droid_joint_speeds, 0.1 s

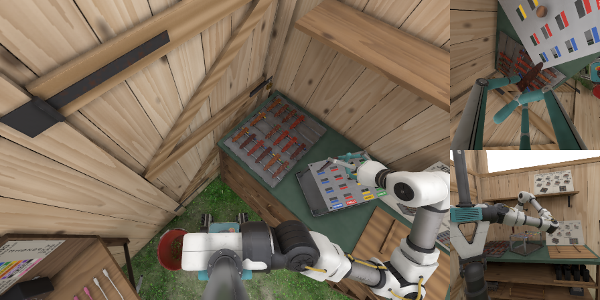R joints 137 120 -91 126 -82 99 57, 318 -454 317, 57 12 -81, -58 76 -29, 44, tips 0 -18 200, -38 -22 122, -20 12 200. Torso joints 391. Base. Camera 48 -13 1034, 42 0 -91, -1 -100 -1

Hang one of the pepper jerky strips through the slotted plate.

[-0.07, 0.06, 0.00, 0.02, -0.01, -0.07, -0.05, 0.84, 0.000, 0.000, 0.000, 0.000, 0.000, 0.000, 0.000, 0.000, 0.000, 0.002, 0.000, 0.000, 0.00]
